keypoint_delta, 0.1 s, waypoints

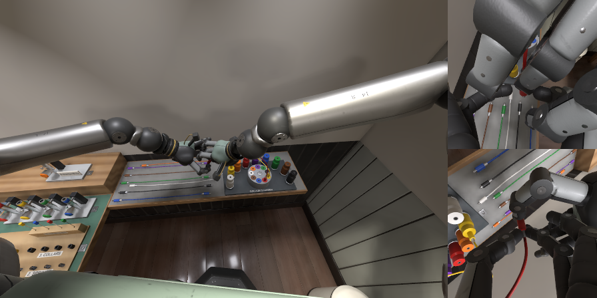R -43 443 372, -49 76 43, -80 -59 13, 2, tips 0 -8 143, 23 41 147, 0 11 147, -23 41 147. L -55 469 377, 75 64 14, 13 6 -99, 26, tips 0 23 129, 23 -101 130, 0 -20 131, -23 -102 130. Base. Camera 1514, 0 72 69, 100 0 0

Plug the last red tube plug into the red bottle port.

R500500500497497500504503499t500509496i500500499m500488495r500501500 L495500499501500496500500505t500501499i500499499m500499499r500499500 B500501500
